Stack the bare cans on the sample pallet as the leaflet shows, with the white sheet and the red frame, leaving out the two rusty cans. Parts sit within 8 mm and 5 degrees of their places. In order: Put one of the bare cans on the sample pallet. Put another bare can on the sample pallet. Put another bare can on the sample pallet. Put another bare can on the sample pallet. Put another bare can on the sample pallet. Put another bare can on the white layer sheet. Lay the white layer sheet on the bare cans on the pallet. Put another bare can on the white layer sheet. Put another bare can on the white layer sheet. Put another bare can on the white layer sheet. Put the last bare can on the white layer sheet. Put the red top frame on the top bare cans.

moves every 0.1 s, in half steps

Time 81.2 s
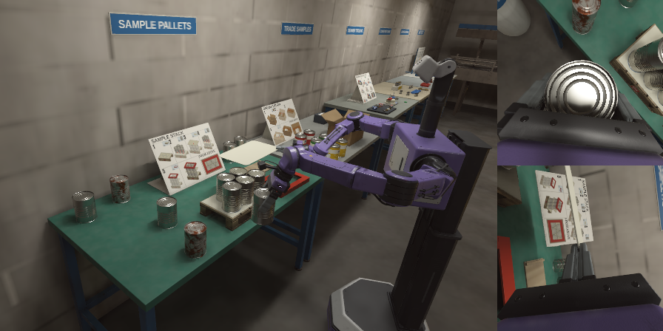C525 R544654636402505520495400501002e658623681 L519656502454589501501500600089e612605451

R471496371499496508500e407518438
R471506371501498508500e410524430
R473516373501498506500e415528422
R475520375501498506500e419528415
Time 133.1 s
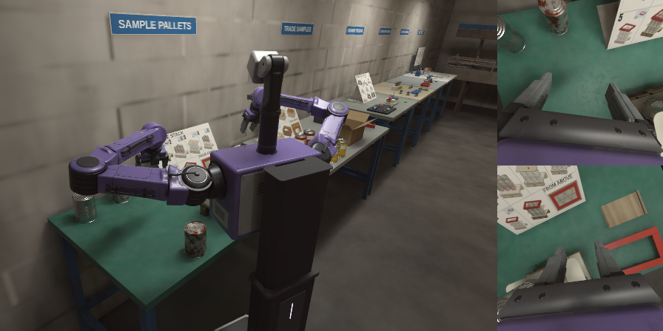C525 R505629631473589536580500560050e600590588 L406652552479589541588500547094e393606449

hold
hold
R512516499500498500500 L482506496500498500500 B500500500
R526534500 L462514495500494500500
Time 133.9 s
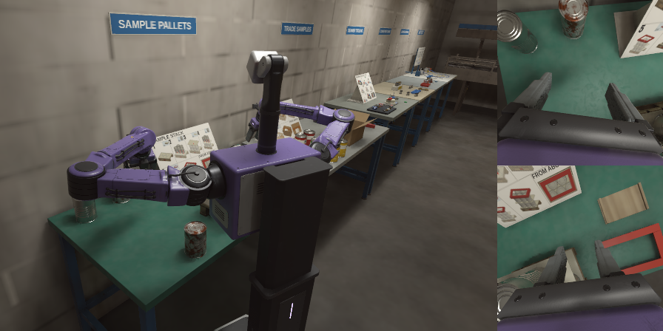C525 R514643631472589535577500564050e609599585 L392657550475589538583499556094e394609446

R571612496496488498500 L379544483500466500500
R565616492496488498500 L377544483500464502500
R561618489496488498500 L377544483500464502500
R557620489498488498500 L377544483500464502500
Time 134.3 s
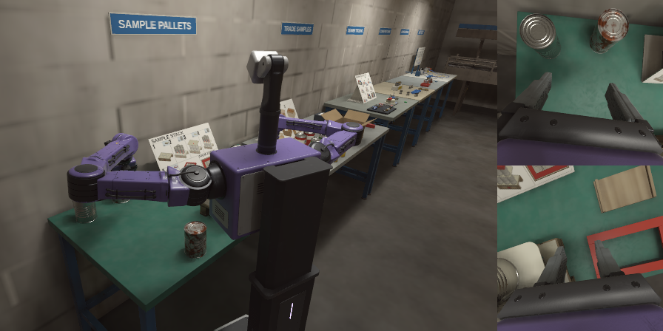C525 R526663630470590531572500569050e619610580 L370665547467589532569499572094e394611446

R555620489498488498500 L379542481500466500500
R553618489498490498500 L385542482500468500500e494510526
R547606490498492498500 L397536485500472500500
R541592492 L411532488500476502500
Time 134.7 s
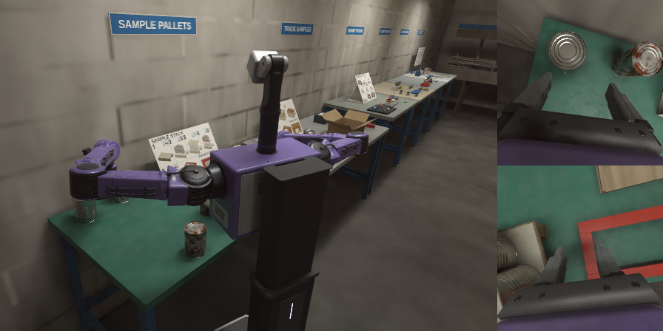C525 R535683628470591528568500574050e625618574 L350672544462589525554500584094e393612450

R531572495 L432524492
R522552496500498500500 L450518494
R512528499 L474510498
L488502499
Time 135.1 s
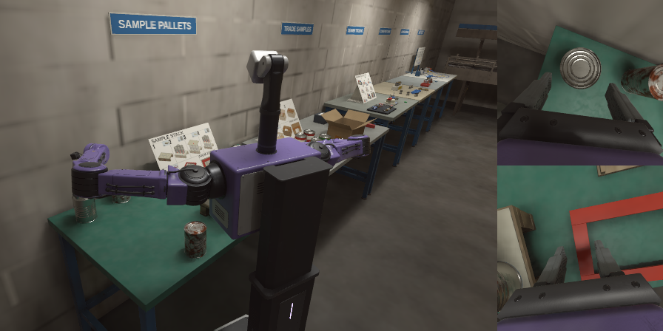C525 R540694628469591527566500575050e626620572 L340676543460589522548500588094e392612454

hold
R500500500
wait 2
L500500500
hold
L500502502
hold
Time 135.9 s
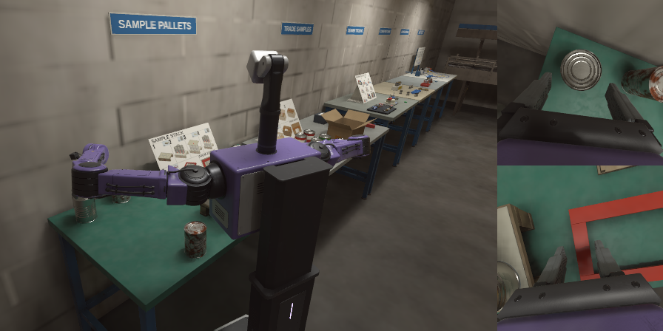C525 R540694628469591527566500575050e626620572 L340676543460589522548500588094e392612454

hold
hold
L494518503
L485538509
L475564516
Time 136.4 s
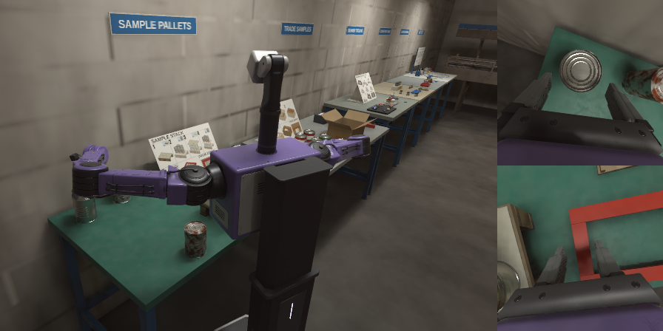C525 R540694628469591527566500575050e626620572 L339679544460589522548500588094e392613455

L466576521
L466578519
L468568517
L477552512
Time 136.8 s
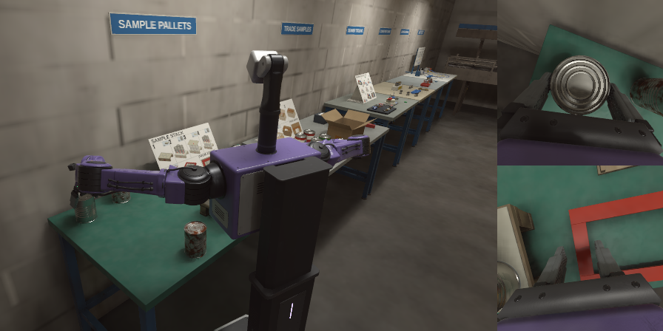C525 R540694628469591527566500575050e626620572 L334690547460589522548500588094e392616464

L483536509e504522522
L492520503
hold
hold
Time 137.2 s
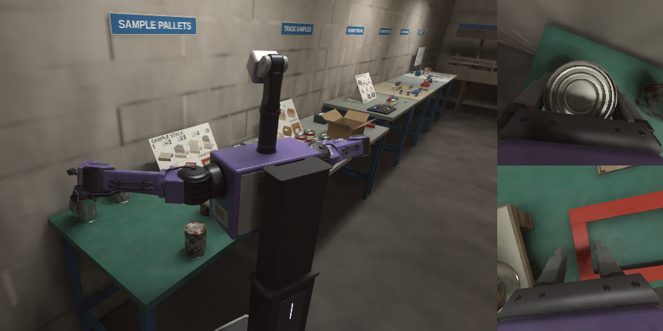C525 R540694628469591527566500575050e626620572 L331697548460589522548500588094e392619467

hold
hold
L500500500500500500460
L500500500500500500460
L500500500500500500460
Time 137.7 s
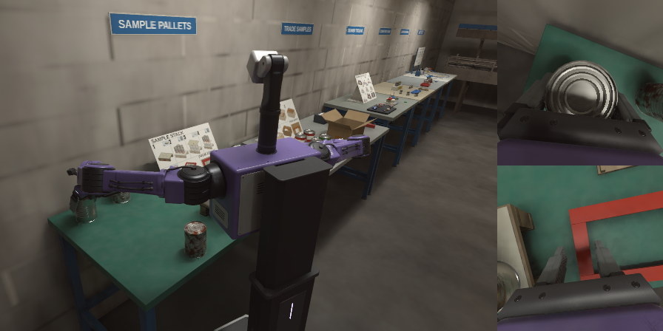C525 R540694628469591527566500575050e626620572 L331696548460589522548500588089e392619467

L500500500500500500490
L502492500500500500490
L502478500500500500490
L516466501
L538458501
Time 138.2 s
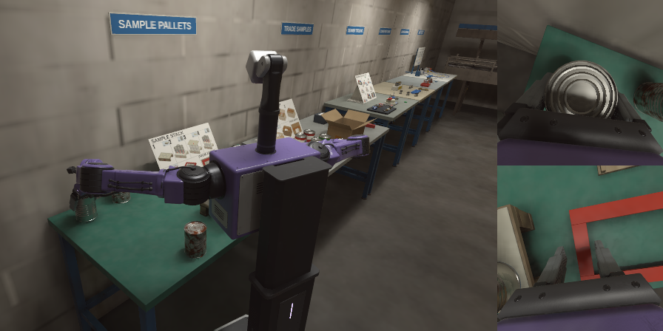C525 R539694628470591527566500575050e626620572 L332694548460589522548500588089e392618466

L572452502500504500500
L598448501500514500500
L618442504500522500500
L628440503502528500500
